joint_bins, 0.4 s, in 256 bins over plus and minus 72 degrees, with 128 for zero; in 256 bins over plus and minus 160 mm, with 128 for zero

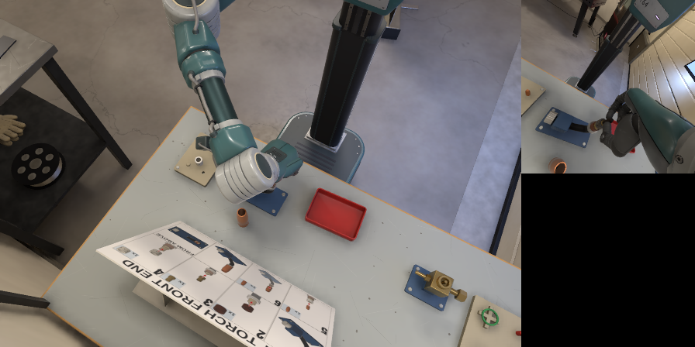R joints 87 8 -97 60 122 -103 -122, 508 35 158, -1 0 -100, -100 9 1, 1, tips 17 34 107, 19 55 108, 7 45 63, -10 43 56, -22 42 51. Torso joints 772. Camera 801 180 863, -36 -21 -91, -50 86 -1

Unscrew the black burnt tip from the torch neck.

127 128 128 127 128 129 129 0 128 128 128 128 128 128 128 128 128 128 128 128 128 128 128 128
